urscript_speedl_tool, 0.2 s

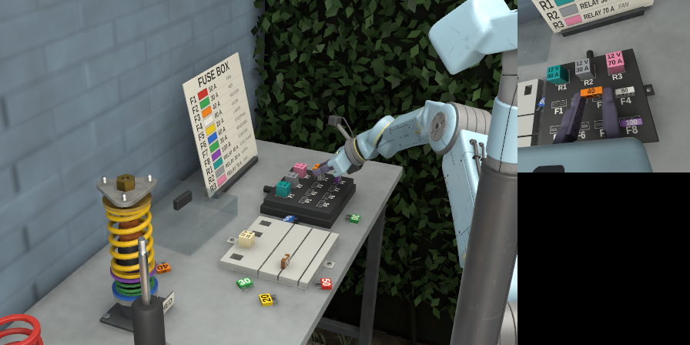R 167 731 1513, -75 57 33, 41 0 91, 27. Base. Camera 819, 0 44 90, 100 -1 0

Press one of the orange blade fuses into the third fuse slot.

speedl(in_tool([-0.023, 0.009, 0.016, 0.00, 0.00, 0.00]), a=5)
rq_move(255)
set_base([0.000, 0.000, 0.00])
